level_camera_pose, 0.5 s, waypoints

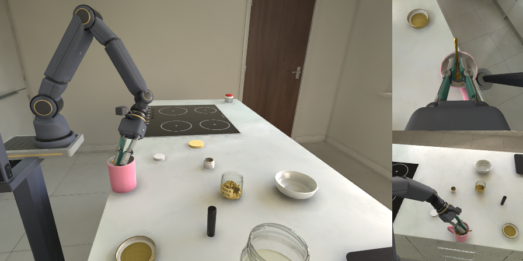R -218 333 606, -19 68 -70, -97 -4 23, 9. Camera 1340, 1 36 93, 100 -2 0
R445583401481568430403496523009

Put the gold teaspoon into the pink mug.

R446581403481568430403496523014
